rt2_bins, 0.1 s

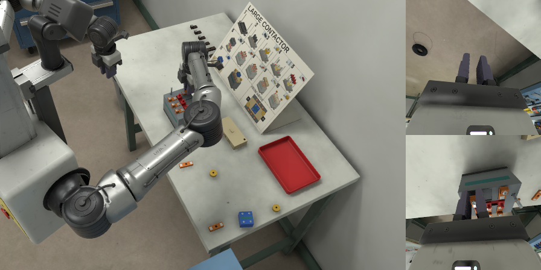R 628 -11 116, 0 0 -100, -31 -95 0, 13. L 430 198 175, 0 0 -100, 2 -100 0, 18. Base. Camera -124 -655 1188, 48 35 -81, 69 -72 9

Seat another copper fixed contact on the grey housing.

0 128 128 128 128 128 128 236 128 128 128 128 128 128 207 128 128 128
